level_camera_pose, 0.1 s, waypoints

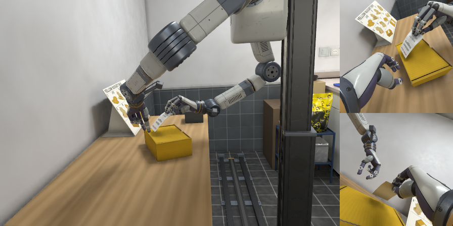R -26 305 1245, -87 42 -26, -41 -91 -12, 0, tips 15 41 124, 23 51 125, 6 52 125, -10 43 56, -22 42 51. L -118 329 1102, 22 97 8, 32 0 -95, 26, tips 15 -27 125, 23 -67 125, 6 -67 125, -10 -40 66, -22 -39 60. Base. Camera 1275, -2 24 97, 100 7 0
R493576561413542474459409488000t500500500i500500500m500500500r500500500l500500500 L471582525522597508532500405026t500500500i500500500m500500500r500500500l500500500 B500500500

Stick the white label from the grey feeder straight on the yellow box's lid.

R497590563t500508497i499494497m500496497l501499500 L475589552512599505532501405026r500500501
